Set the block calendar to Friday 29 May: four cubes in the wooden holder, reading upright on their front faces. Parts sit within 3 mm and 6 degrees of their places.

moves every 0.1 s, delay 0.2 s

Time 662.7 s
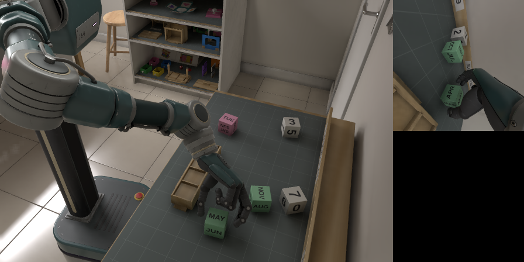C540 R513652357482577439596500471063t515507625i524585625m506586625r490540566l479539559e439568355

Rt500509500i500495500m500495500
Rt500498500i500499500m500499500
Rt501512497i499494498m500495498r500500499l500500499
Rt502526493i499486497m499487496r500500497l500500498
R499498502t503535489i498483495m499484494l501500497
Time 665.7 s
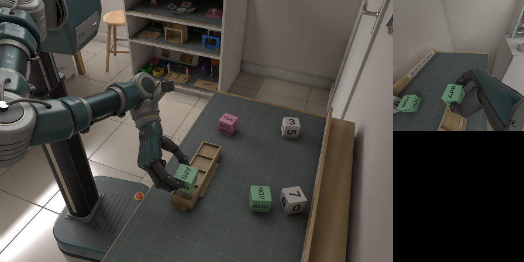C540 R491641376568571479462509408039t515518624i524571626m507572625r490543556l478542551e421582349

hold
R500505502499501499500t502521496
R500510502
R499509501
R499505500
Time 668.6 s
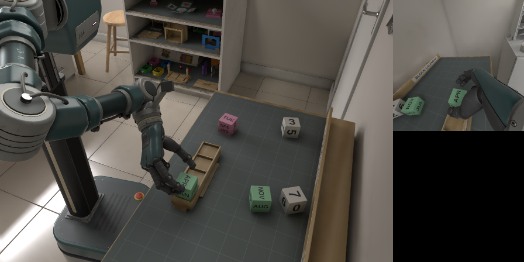C540 R496640375570566475466501406074t515502625i524591626m506590625r490541561l478540555e429579351

R559497493502483513500r500500503e517484506
R560497493501483513500
R560497493501483513500r500500502l500500501
R560497493500483513500
R557497494499484512500r500499501
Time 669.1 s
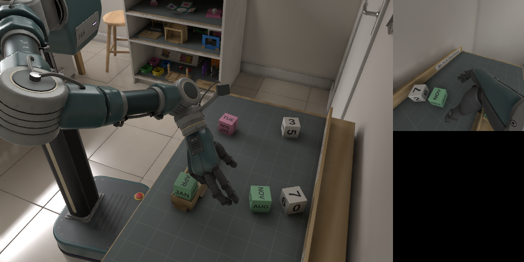C540 R527641372558582497494500400091t515493625i524600626m506600625r490541564l478540558e439572355

R550497496499486511500r500499501l501499501
R536497498499490508500
R522498499499493504500
R509499499
R501500500
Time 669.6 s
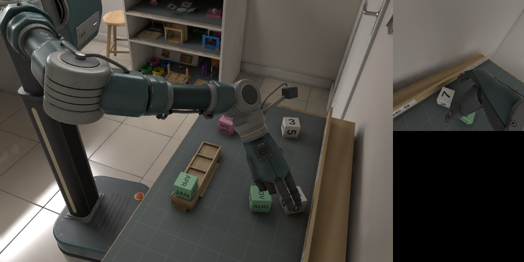C540 R551640369541591508517501402091t515493625i524600626m506600625r490540566l479539559e452571363

hold
hold
hold
hold
hold
R499500501
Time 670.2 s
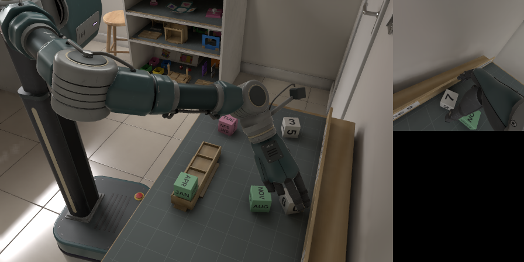C540 R554640369539591509520501402091t515493625i524600626m506600625r490540566l479539560e453571364

hold
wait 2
R501509502t500504500i500496500m500495500
R503518502t500510500i500490500m500489500
R505523502500500501500t500510500i500490500m500488500e510509509
R505522502t500509499i500491499m500488500
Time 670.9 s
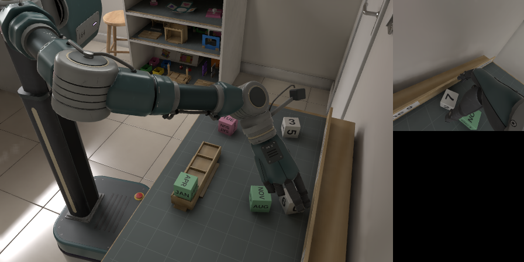C540 R554642369539591509520501402090t515494625i524599626m506599625r490540566l479539560e454572365

R503516502t500509500i500491500m500488500
R500509502t500510500i500490500m500488500
Rt500511500i500489500m500488500
Rt500509500i500489500m500495500
R500499501t500509500i500495500m500495500
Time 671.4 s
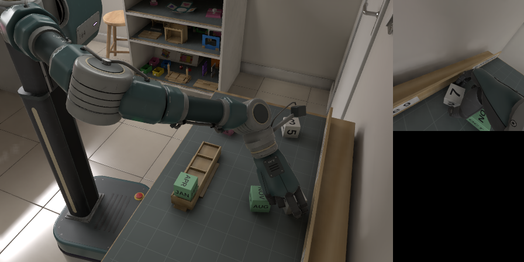C540 R556652369539592509520501402053t515511625i524581626m506578626r490540566l479539560e457576368

Rt500499500i500494500m500497500
Rt501511498i500494499m500492498r500500499l500500499
Rt502525493i499487496m499486495r500500497l500500497
R499498502t503534490i498486496m499485494l501500497
R498492502t502530492m499486495r500500497
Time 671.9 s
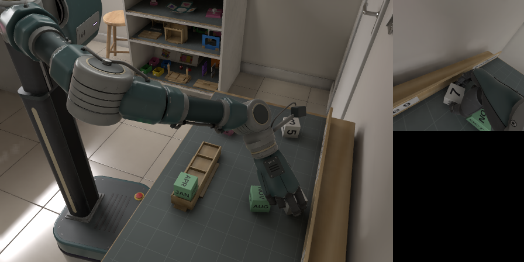C540 R556652369539592509520501402040t515517625i524572626m506572625r490540566l479539559e458576368

R498485504501501500500t502530492i499485497m500484495r500500497l501501497
R496479513504504501500t502528492
R493478526508507501500t502526493i499487497m500486495r500500497
R490485543511511501500t501523495i499489498m499488497r500500497l500500498
R487494556511516501500t501520496i499490498m499489497l500500498
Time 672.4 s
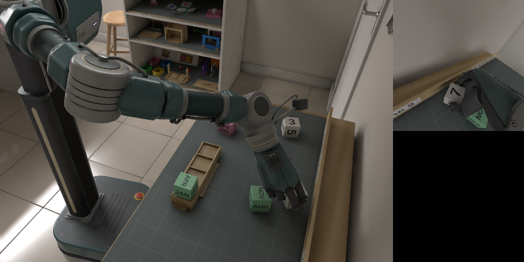C540 R555647372538592511518504402038t515518624i524572625m506571625r490540561l479540555e457574367

R486499564503518501500t501518496i499491498m500490497r500501497l500500498
R486500565495518501500t501516497i499492498m500490497l500501498
R488501558490515501500t501515497m500491497
R491503545489512502500t501516497r499501499
R494511526492507502500t501518497m499490497l500501499
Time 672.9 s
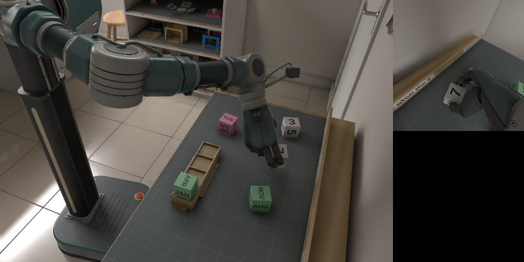C540 R549643403541591505487511401039t515518624i524572625m507572626r491540557l479541552e470573382

R497519511496503501500t501521496i499491498m499489497r499502499
R498520503l500501500
R499514502
R499508502r500501500
R499504502
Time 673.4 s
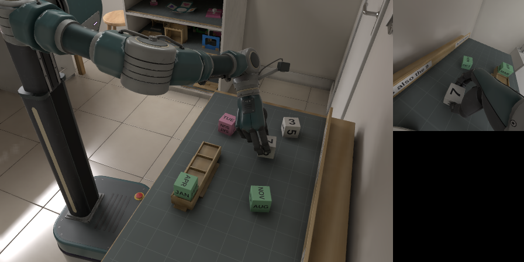C540 R547650413538592492478501403039t515517624i524571625m506571626r490542556l478542551e475578391

hold
hold
R499499501t501516498i499493499m500492498
Rt500505499i500498499m500497499
Rt500499500i500501500m500501500
R500498501t500499500i500501500m500501500
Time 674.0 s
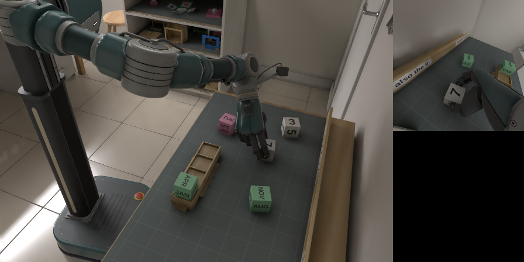C540 R547652413538592492478501403040t515517624i524572625m506572626r490543556l478542551e475579391

R499492501t500499500i500502500m500502500
R499484501t500498500i500503500m500502500
R499478501500499499500t500495500i500506500m500507500r500499501l500499501
R499476500502498499500t500490500i500511500m500512500r500500503l500500503
R499483498506492498500t500487500i500515500m500516500r500499504l500499504
R499493496510485496500t500484500i500518500m500518499r500497504l501498506
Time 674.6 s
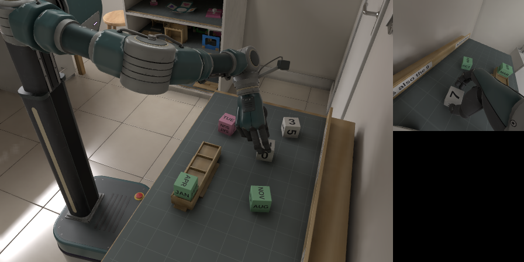C540 R547645413539592493479502402050t515512624i524577625m506577626r490542557l478542551e474574389

R499499493514478495500t500486500i500516500m500516499r500498506
R499500493516473495500t500492500l500499502e465497457
R499500493516471495500l500500502
R500500494514471497500m500501500r500500502
R501500495510471497500
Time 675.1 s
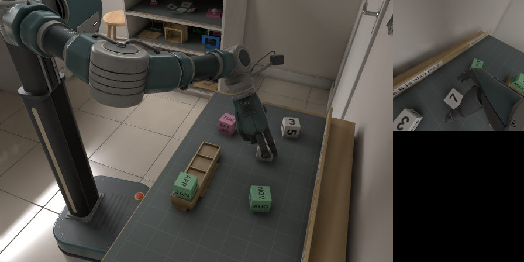C540 R547642411543587524510522403091t514493624i524600625m506599625r490540564l478540558e463572373

R501500495506471496500
R501500495502471493500l501499501
R501500495500472491500
R501500496498472488500e487504492
R500500497497472485500e488503493
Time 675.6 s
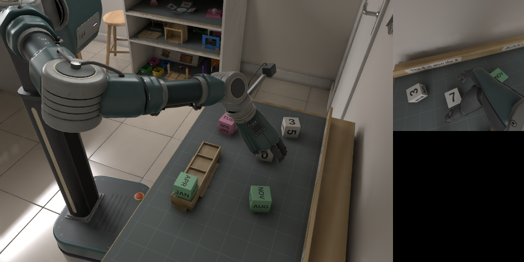C540 R547642408524578558565531431092t515493625i524600625m506600625r490540566l479539559e447575360

R499500497497475485500
R499500498498480486500
R500499499498483487500
R500499499499487490500
R499500500499491493500
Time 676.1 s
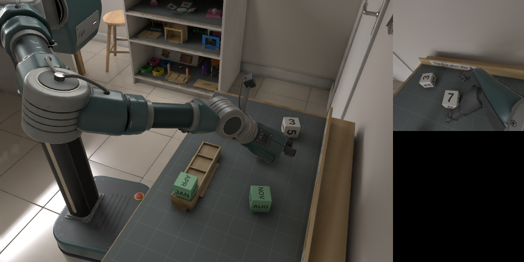C540 R547642406516575564594508466092t515493625i524600625m506600625r490540566l479539560e441578357

hold
R499499502500499499500
hold
hold
hold
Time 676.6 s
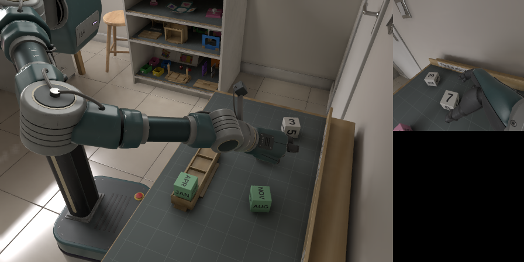C540 R547642406516575565597500477092t515493625i524600625m506600625r490540566l479539560e440582356

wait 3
R499507506t500502500i500496500m500495500
R500516510t500508500i500490500m500490500
R500521511t500510500i500488500m500487500
R500521511t500510500i500489500m500488501
R500515508t500509499i500488500m500488500
